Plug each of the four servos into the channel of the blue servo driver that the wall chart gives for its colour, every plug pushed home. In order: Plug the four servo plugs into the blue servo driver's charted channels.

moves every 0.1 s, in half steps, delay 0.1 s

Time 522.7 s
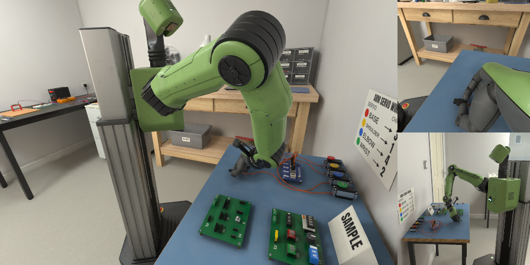C522 R528597392449584520536500593002t518534606i519557607m507544567r490540560e520498329

R532458487m500500497r500501497
R530468488
R518482492
Rt500505498m500501498r500502499
hold
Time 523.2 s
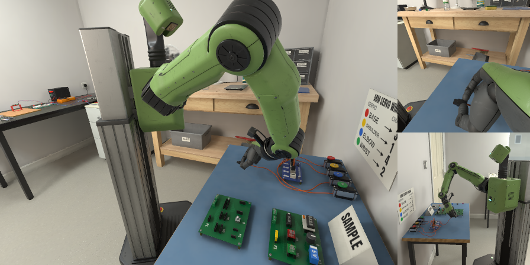C522 R534589389447582520535500594002t518534606i519557608m507544564r490542556e519494330

hold
B500500504
B500500517
B500500536
R501498502 B500500552
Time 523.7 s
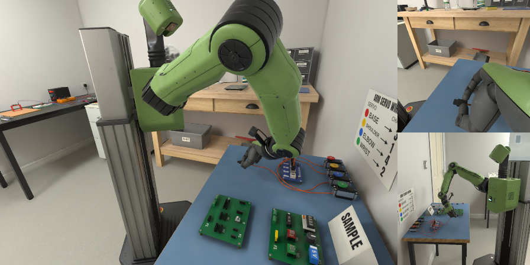C522 R535589392446582519532499595002t517534606i519557608m507545562r490543556e524494333

B500500561
B500500563
B500500558
B500500547
B500500531
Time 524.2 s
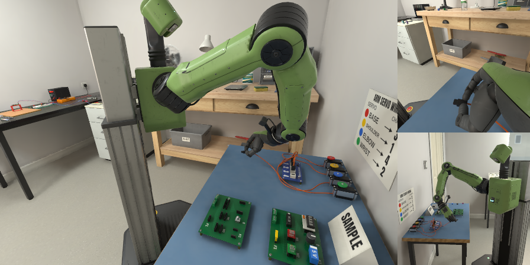C522 R542589411443582506511500599002t517534606i519557608m507545562r490543556e543494351

hold
R500500498
hold
hold
hold
